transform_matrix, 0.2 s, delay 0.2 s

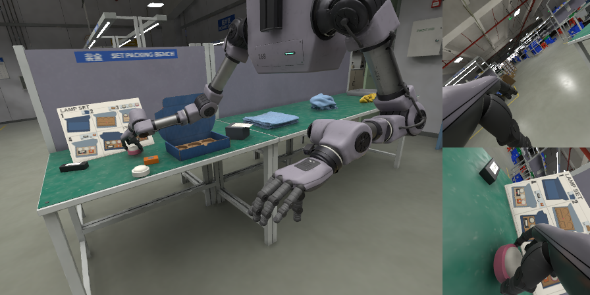R 450 -649 36, -29 -30 -91, 63 -77 5, 45, tips 15 5 126, 24 87 127, 5 44 63, -12 41 57, -27 39 52. L 360 281 110, 41 -3 -91, -90 14 -41, 96, tips 15 12 123, 26 -105 124, 5 -106 125, -16 -106 122, -40 -102 103. Base. Camera 663 573 410, -49 -81 -33, -84 54 -7
right matrix: 0.716 0.635 -0.291 0.450 0.560 -0.771 -0.303 -0.649 -0.417 0.054 -0.907 0.036; gripper: 0.045; thumb: 0.015 0.005 0.126; index: 0.024 0.087 0.127; middle: 0.005 0.044 0.063; ring: -0.012 0.041 0.057; little: -0.027 0.039 0.052
left matrix: -0.138 -0.902 0.408 0.360 -0.990 0.138 -0.028 0.281 -0.031 -0.408 -0.912 0.110; gripper: 0.096; thumb: 0.015 0.012 0.123; index: 0.026 -0.105 0.124; middle: 0.005 -0.106 0.125; ring: -0.016 -0.106 0.122; little: -0.040 -0.102 0.103
base: 0.000 0.000 0.000

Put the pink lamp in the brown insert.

right matrix: 0.654 0.722 -0.226 0.440 0.605 -0.678 -0.417 -0.619 -0.454 0.136 -0.880 0.090; gripper: 0.030; thumb: 0.016 0.014 0.126; index: 0.024 0.079 0.126; middle: 0.005 0.045 0.063; ring: -0.012 0.042 0.056; little: -0.027 0.039 0.051
left matrix: -0.138 -0.903 0.408 0.360 -0.990 0.138 -0.028 0.281 -0.031 -0.408 -0.912 0.110
